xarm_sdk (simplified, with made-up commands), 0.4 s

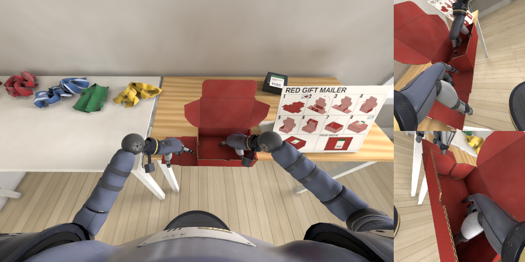R 433 -156 812, 0 -1 -100, 68 73 -1, 73, tips 16 -13 122, 16 108 122, 7 43 74, -10 40 66, -21 40 59. L 395 70 829, -6 -23 -97, -47 86 -17, 71, tips 15 12 123, 16 -106 123, 6 -43 74, -10 -40 66, -22 -39 60. Base. Head 0 55. Camera 120 0 1430, 58 0 -82, 0 -100 0
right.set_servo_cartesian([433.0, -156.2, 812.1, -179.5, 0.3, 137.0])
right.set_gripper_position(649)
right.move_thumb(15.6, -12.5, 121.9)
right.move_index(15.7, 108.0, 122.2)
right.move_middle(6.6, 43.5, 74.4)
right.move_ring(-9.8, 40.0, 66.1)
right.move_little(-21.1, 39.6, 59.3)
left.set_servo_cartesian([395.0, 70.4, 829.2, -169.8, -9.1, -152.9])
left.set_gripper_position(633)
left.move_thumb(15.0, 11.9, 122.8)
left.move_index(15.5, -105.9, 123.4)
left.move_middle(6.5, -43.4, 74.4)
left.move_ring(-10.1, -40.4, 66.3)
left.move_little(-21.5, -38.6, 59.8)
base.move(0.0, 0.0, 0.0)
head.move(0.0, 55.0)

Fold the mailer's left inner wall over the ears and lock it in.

right.set_servo_cartesian([431.0, -157.3, 801.9, -178.0, 0.1, 137.1])
right.set_gripper_position(498)
right.move_thumb(14.3, -7.7, 123.2)
right.move_index(16.4, 91.1, 126.8)
right.move_middle(6.6, 43.5, 74.5)
right.move_ring(-9.8, 40.0, 65.7)
right.move_little(-20.9, 39.6, 59.4)
left.set_servo_cartesian([396.2, 70.2, 828.6, -169.9, -9.3, -152.9])
left.set_gripper_position(637)
left.move_thumb(15.0, 12.0, 122.7)
left.move_index(15.5, -105.9, 123.3)
left.move_middle(6.5, -43.5, 73.8)
left.move_ring(-10.2, -40.4, 65.6)
left.move_little(-21.3, -38.6, 59.8)
head.move(-0.1, 55.0)
